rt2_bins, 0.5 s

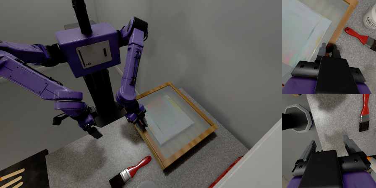R 551 -167 172, 5 15 -99, 100 -1 5, 94. L 636 44 94, 50 19 -85, 34 -94 -1, 24. Camera 864 -139 714, -53 36 -77, 53 85 4

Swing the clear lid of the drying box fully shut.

0 128 128 128 128 128 128 1 124 126 136 128 128 129 120
